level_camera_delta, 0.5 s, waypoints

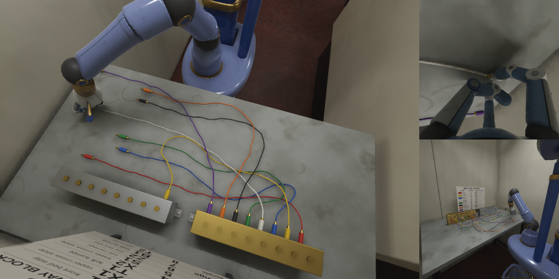R -449 668 387, -36 93 10, -89 -37 27, 29, tips 0 28 102, 17 10 132, -17 10 133. Base. Camera 676, 2 94 35, 100 -2 0

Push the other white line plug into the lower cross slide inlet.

R500512500500500500501t500500499i500500501m500501499 B500500500
